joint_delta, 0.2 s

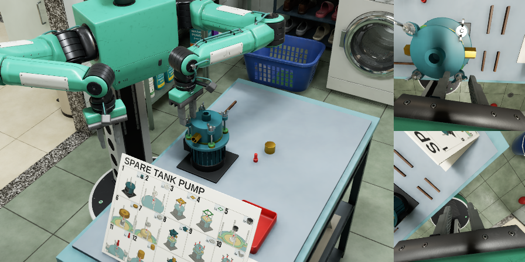R joints 131 56 -122 112 -69 86 58, 517 -313 260, -1 -1 -100, -16 -99 1, 32. L joints 97 14 -86 100 97 -95 -77, 506 -40 217, 0 0 -100, 28 -96 0, 38. Torso joints 628. Base. Camera 1564 -676 1123, -67 42 -61, 56 83 -4

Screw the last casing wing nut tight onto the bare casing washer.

L515500484499513514770500 B500500500
